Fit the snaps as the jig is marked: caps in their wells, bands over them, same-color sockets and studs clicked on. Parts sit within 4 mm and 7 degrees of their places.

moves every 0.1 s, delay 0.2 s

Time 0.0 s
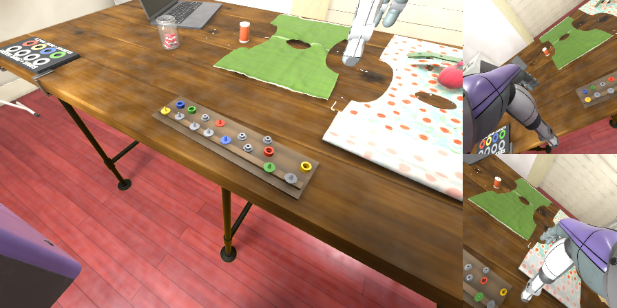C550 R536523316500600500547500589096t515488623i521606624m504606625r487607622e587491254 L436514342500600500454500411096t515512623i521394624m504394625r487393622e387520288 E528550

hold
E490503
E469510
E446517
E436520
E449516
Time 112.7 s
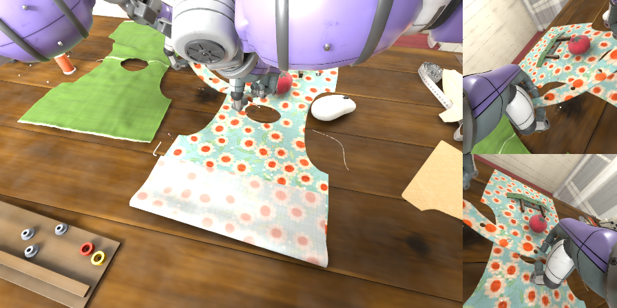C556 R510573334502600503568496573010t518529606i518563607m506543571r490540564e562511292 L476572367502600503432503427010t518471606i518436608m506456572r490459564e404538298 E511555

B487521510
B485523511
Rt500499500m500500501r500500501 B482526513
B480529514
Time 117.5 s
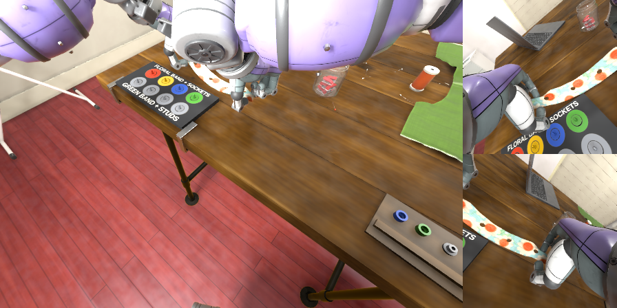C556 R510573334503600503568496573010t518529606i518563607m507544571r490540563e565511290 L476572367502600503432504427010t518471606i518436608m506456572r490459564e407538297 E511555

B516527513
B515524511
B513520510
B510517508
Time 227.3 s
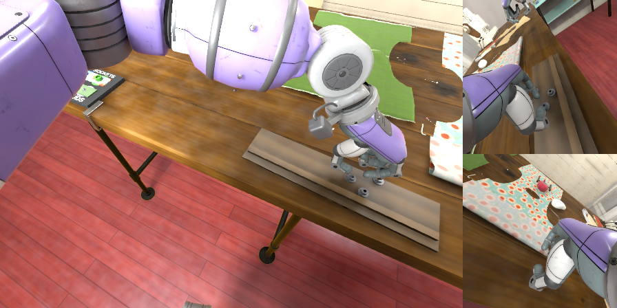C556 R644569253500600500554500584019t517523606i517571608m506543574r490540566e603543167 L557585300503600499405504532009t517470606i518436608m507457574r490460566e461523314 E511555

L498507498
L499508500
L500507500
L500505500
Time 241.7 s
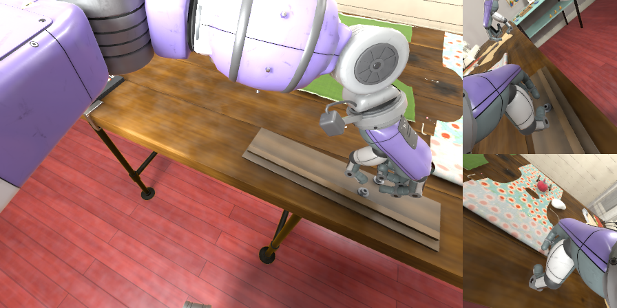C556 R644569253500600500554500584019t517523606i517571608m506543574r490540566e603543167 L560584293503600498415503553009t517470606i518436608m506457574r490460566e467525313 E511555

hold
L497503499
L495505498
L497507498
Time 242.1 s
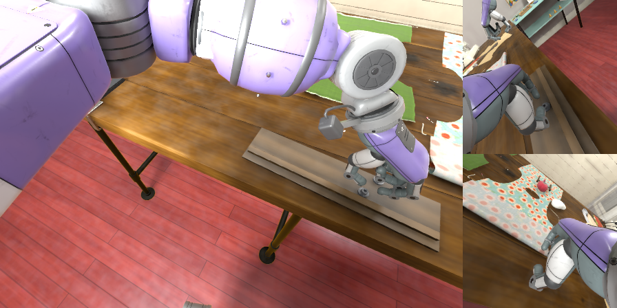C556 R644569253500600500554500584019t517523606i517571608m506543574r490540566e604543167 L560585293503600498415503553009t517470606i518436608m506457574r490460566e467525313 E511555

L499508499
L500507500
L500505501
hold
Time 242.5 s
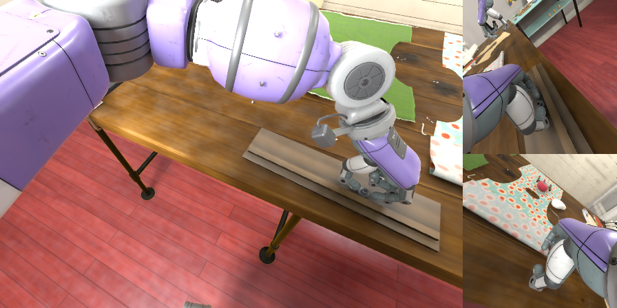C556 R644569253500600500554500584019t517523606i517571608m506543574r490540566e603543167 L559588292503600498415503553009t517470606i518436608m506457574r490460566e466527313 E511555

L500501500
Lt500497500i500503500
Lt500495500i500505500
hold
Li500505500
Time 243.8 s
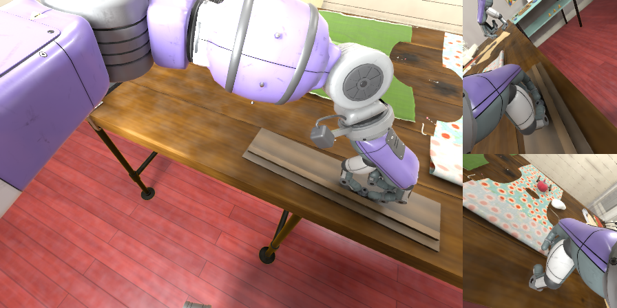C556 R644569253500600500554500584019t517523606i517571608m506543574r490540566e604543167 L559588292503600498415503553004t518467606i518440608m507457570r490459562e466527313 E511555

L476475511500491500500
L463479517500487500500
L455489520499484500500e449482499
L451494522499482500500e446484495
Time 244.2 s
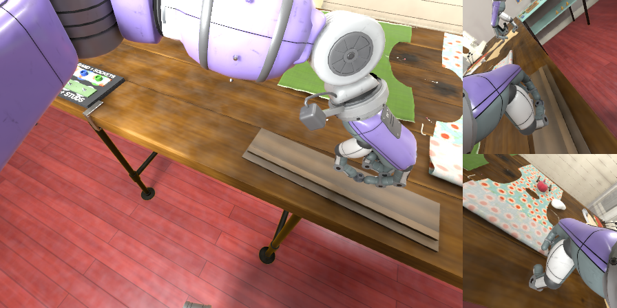C556 R644569253500600500554500584019t517523606i517571608m506543574r490540566e603543167 L552579296504600499411504545004t518467606i518440608m507457567r490459559e459520314 E511555

L452498521500482500500e449488491
L453500521500483501500e452491488
L452500522499483501500e452492484
L451499523500483500500
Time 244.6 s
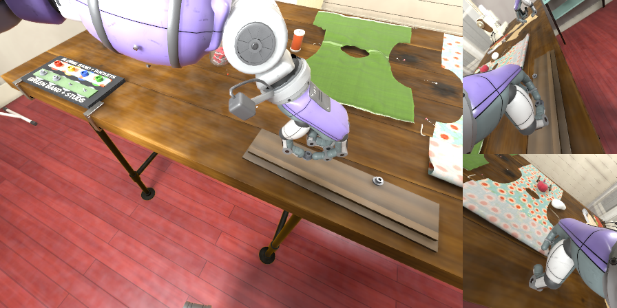C556 R645570253500600500554500584019t517523606i517571608m506543574r490540566e603543167 L533577304505600500403505522004t518467606i518440608m507457567r490459559e436514312 E511555

L451500522500483500500
L451501522500482501500
L451501522500482501500e460503474
L452500522500482501500e462502472
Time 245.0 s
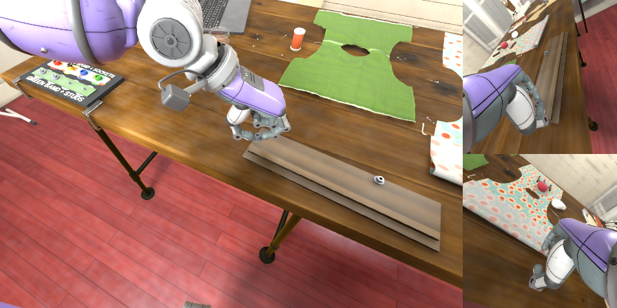C556 R644569253500600500554500584019t517523606i517571608m506543574r490540566e604543167 L509576315505600500400505493004t518467606i518440608m507457567r490459559e415511304 E511555

L452500522500483501500e465505471
L451500522500483501500e468507470
L452500522500482500500
L453500522500482500500
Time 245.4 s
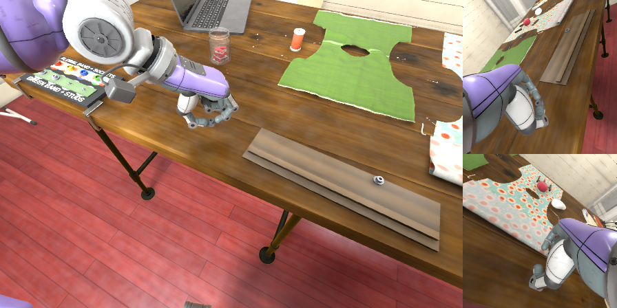C556 R644569253500600500554500584019t517523606i517571608m506543574r490540566e603543167 L488577325504600501406504467004t518467606i518440608m507457567r490459559e397514291 E511555

L452500522500482501500
L451500522500483501500
L452500522500483501500
L452500523500482501500
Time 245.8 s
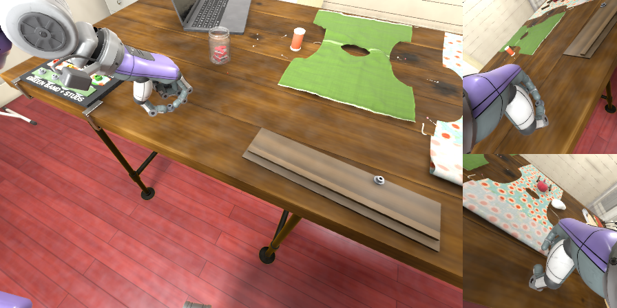C556 R644569253500600500554500584019t517523606i517571608m506543574r490540566e604543167 L467576334503600502418504442004t518467606i518440608m507457567r490459559e386519278 E511555

L451500523500482500500
L452500522500483500500
L451500522500482501500
L451500522500482501500
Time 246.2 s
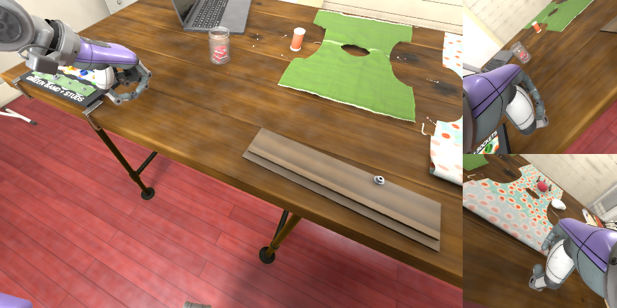C556 R644569253500600500554500584019t517523606i517571608m506543574r490540566e604543167 L446576344503600503436504423004t518467606i518440608m507457567r490459559e381523269 E511555

L452500522501482500500
L451500522501482501500
L452500522500483501500
L453501522500483500500
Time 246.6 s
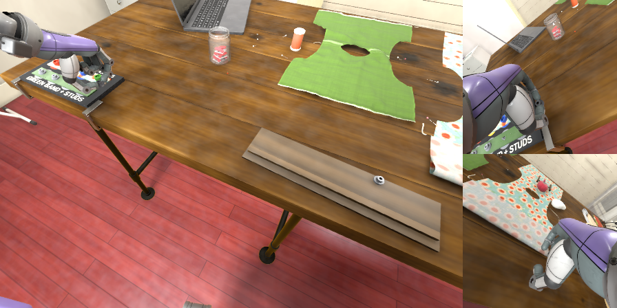C556 R644569253500600500554500584019t517523606i517571608m506543574r490540566e604543167 L424576354502600504460504409004t518467606i518440608m507457567r490459559e378525264 E511555

L454503522500482500500
L459505519501484501500
L466507516501488501500e502497507
L478510510500492501500e502497507
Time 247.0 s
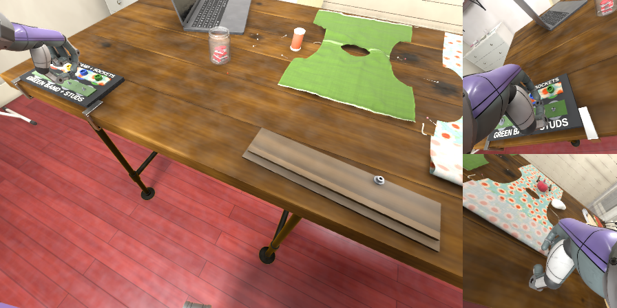C556 R644569253500600500554500584019t517523606i517571608m506543574r490540566e604543167 L403577363501600503485503401004t518467606i518440608m507457567r490459559e379525265 E511555

L489510505500496501500e501499504
L497506502e500500501
L499501501501499500500e499500500
Le499500500
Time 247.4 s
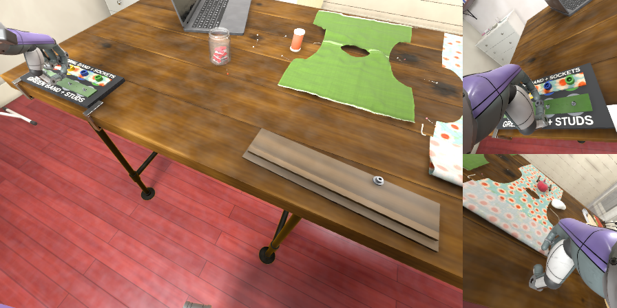C556 R644570253500600500554500584019t517523606i517571608m506543574r490540566e603543167 L395582367500600503495503400004t518467606i518440608m507457567r490459559e380525268 E511555

L500500500500500500500
hold
L501501500
L503503499
L506506499
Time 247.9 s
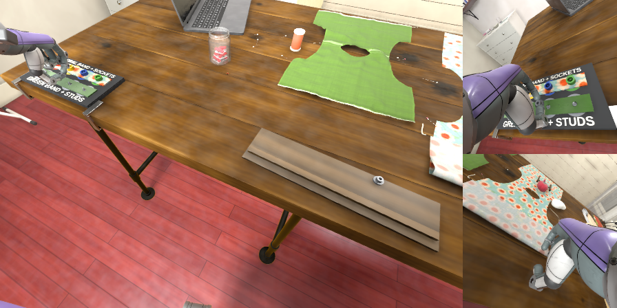C556 R644569253500600500554500584019t517523606i517571608m506543574r490540566e604543167 L395581367500600504495504400004t518467606i518440608m507457567r490459559e380525268 E511555

L504507500
L502507500
L500506500
L500506500
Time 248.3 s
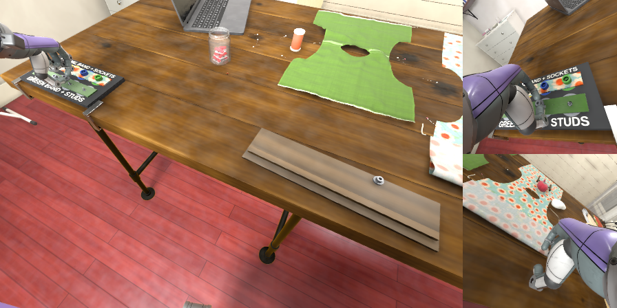C556 R644569253500600500554500584019t517523606i517571608m506543574r490540566e604543167 L396583367500600504495504400004t518467606i518440608m507457567r490459559e380525268 E511555

L500504500
L500503500t500499499
Lt500499500i500501500
Lt500501500i500499500
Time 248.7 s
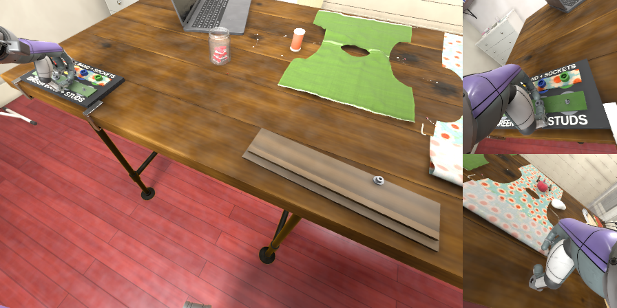C556 R644569253500600500554500584019t517523606i517571608m506543574r490540566e604543167 L397586367500600504495504400004t518467606i518440608m507457567r490459559e380525269 E511555

Lt500502500i500498500
Lt500503500i500497500
Lt500502500i500497500m500500503r500501503
Lm500500505r500501505
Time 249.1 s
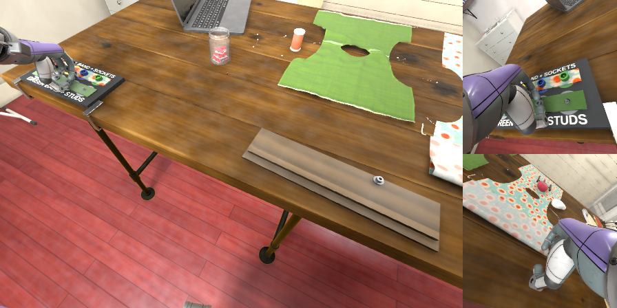C556 R644569253500600500554500584019t517523606i517571608m506543574r490540566e604543167 L397586367500600504495504400005t518468606i518440608m507457567r490459559e380525269 E511555

Lm500500506r500501505
L500499500
L499494500m500500503r500500502
L498489500
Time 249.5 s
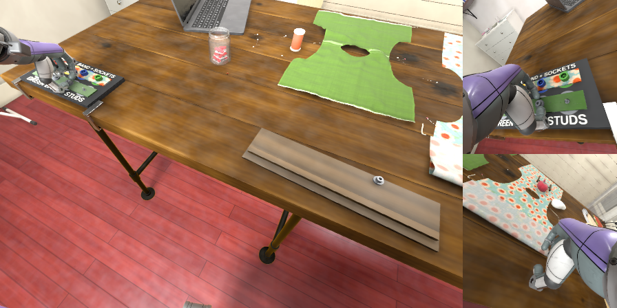C556 R644569253500600500554500584019t517523606i517571608m506543574r490540566e604543167 L397586367500600504495504400009t518470606i518436608m507457570r490460563e380525269 E511555

hold
hold
hold
Lt500495500i500505500
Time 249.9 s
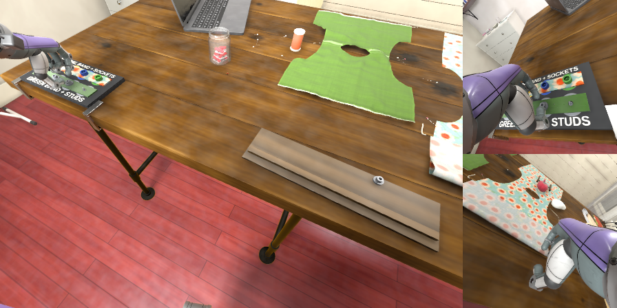C556 R644569253500600500554500584019t517523606i517571608m506543574r490540566e603543167 L396583367500600504495504400009t518470606i518436608m507457574r490460566e380525268 E511555

hold
Li500505500
Lt500498500i501506500
hold
Lt500498500i501506499
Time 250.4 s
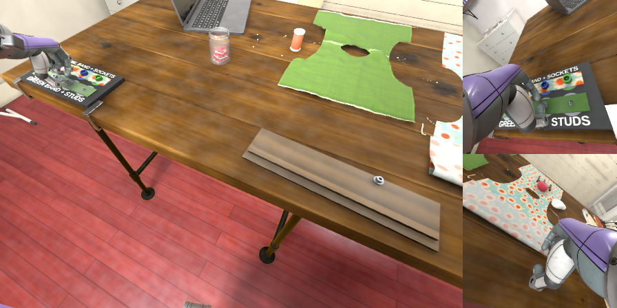C556 R644569253500600500554500584019t517523606i517571608m506543574r490540566e604543167 L396583367500600504495504400003t518466606i518440608m507457574r490460566e380525268 E511555

Lt500498500i501505499
Lt500498500
Lt500497500
Lt500496500
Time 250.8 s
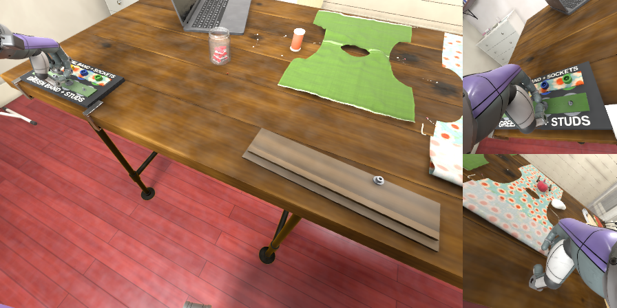C556 R644569253500600500554500584019t517523606i517571608m506543574r490540566e604543167 L396584367500600504495504400000t518464606i519447608m507457574r490460566e380525268 E511555

L500502500t500495500
L500505500t500495500
L500507500t500498498i500503498m500500499r500500499
L499508500m500500497r500500497
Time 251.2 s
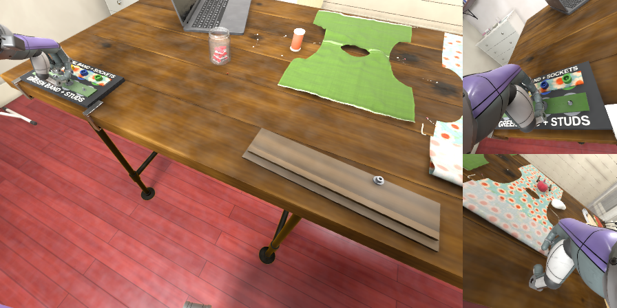C556 R644569253500600500554500584019t517523606i517571608m506543574r490540566e603543167 L396584367500600504495504400000t517461607i520448608m507457574r490460566e380525268 E511555

L499511499t501498498
L498514498i501503499m500500497r500500497
L498515498m500500497r500500497
Li500503500m500500497
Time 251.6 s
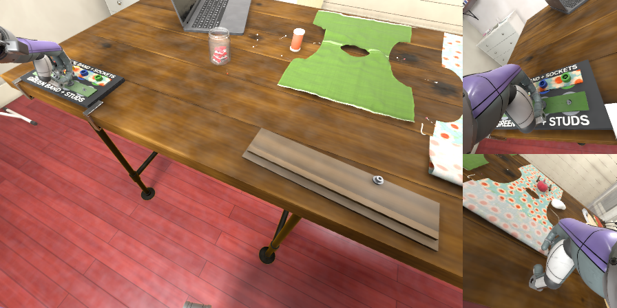C555 R644569253500600500554500584019t517523606i517571608m506543574r490540566e603543167 L396586367500600505495505400000t517460605i519449606m507457572r490460563e380526269 E511555

Lm500500497r500499498
hold
hold
L499506499t501498501i500502501m500499499
L500498500t501500502i500498502m500500502r500500502
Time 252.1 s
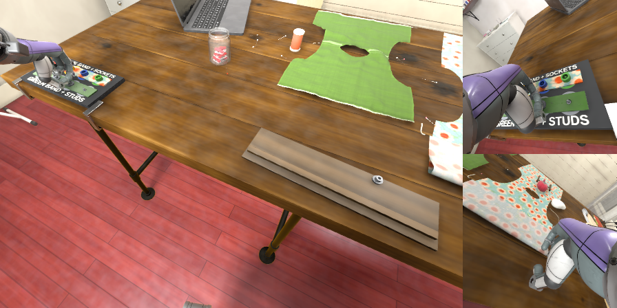C555 R644570253500600500554500584019t517523606i517571608m506543574r490540566e603543167 L396586367501600506495506400000t517460604i520449605m507457567r490459560e380526269 E511555

L501492501t500508503i498489502r500501505
L503485499500501500500t500510501i498487501m500502505r500501505
L516482493500503500500r500501504
L531483488500506500500m500500503
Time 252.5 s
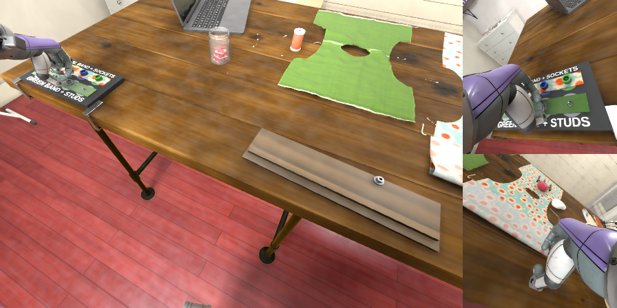C556 R644569253500600500554500584019t517523606i517571608m506543574r490540566e604543167 L397583367500600504495504400000t517464607i519443608m507457569r490459563e380525268 E511555

L542488484500508500500m499498503
L548493481500509500500
L550498481499510500500
Re500500499 L552500480499510500500e502495504
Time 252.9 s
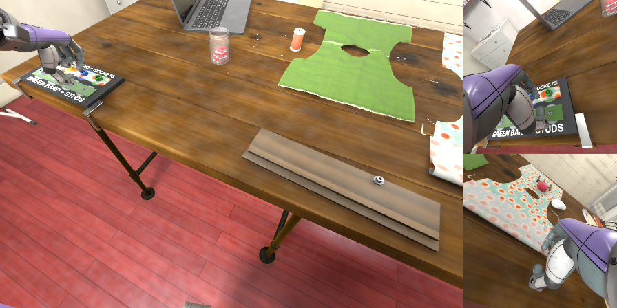C556 R644569253500600500554500584019t517523606i517571608m506543574r490540566e603543167 L411577361500600504486504401009t517470606i518436608m506457574r490460566e379525266 E511555

L551500480500510500500
L551499480500510499500
L551501480499510499500
L550501480499510500500
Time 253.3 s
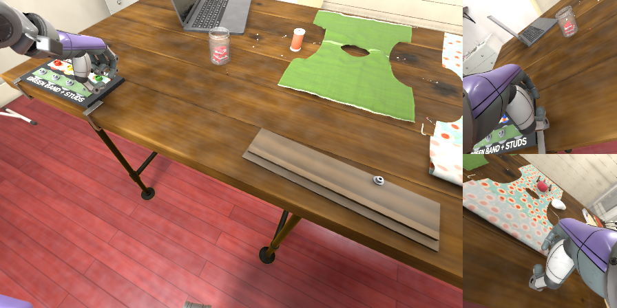C556 R644569253500600500554500584019t517523606i517571608m506543574r490540566e603543167 L433577353500600504471504404009t517470606i518435608m506456574r490460566e380524267 E511555

Re500501500 L551501480500510500500e511490519
L551500481500509499500
L552499480500510500500
L550500480499510500500
